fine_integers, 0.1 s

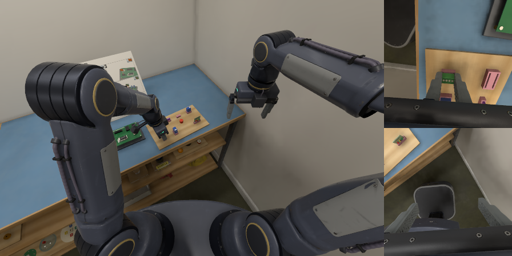R 403 -190 251, 0 0 -100, 0 -100 0, 110. L 462 135 35, 6 -10 -99, 85 53 0, 21. Camera 47 -1 651, 60 0 -80, -1 -100 0
40300,-19030,25144,-31409,1,35,11000,46202,13535,3501,14730,26522,-890,2083

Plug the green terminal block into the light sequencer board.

40296,-19026,25147,-31408,12,33,11000,46195,13523,3718,14719,26517,-878,25
